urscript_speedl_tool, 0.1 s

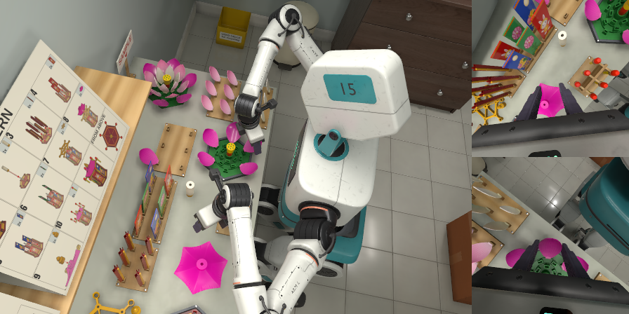R 212 1196 723, 25 96 9, 34 0 -94, 58. L 47 1118 392, -24 97 7, 81 16 57, 46. Base. Camera 1265, 11 87 48, 99 -12 0

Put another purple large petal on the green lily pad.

speedl(in_tool([-0.005, -0.005, 0.019, 0.00, 0.00, 0.00]), a=5) # right
rq_move(159) # right
speedl(in_tool([0.000, 0.000, 0.000, 0.00, 0.00, 0.00]), a=5) # left
rq_move(163) # left
set_base([0.000, 0.000, 0.00])
